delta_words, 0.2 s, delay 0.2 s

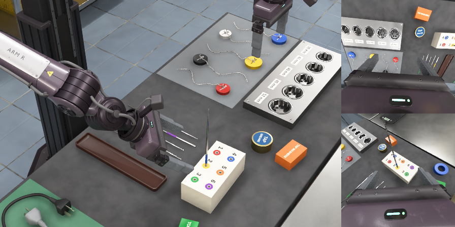R 12 912 870, 74 65 16, 17 5 -98, 110. L 229 817 1141, 0 100 0, -60 0 -80, 110. Camera 1053, -1 68 73, 100 1 0

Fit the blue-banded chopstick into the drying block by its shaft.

R right 18 away 7 tipnear 2 ccw 2 tipright 1 L right 0 tipaway 0
